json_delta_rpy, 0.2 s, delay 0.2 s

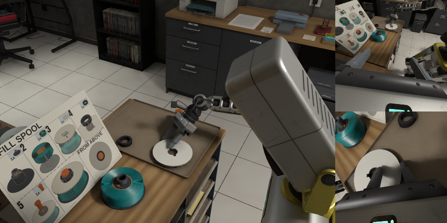R 502 -412 828, 44 56 -70, 67 -72 -16, 49. L 346 276 1072, 17 -88 -44, -98 -10 -18, 110. Base. Camera 143 504 1675, 30 -76 -58, -92 -38 2

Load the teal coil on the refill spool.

{"right": {"position": {"x": -5.5, "y": 47.3, "z": 14.2}, "rotation": {"roll": -0.2, "pitch": 0.0, "yaw": -4.2}, "grip": 0.36}}
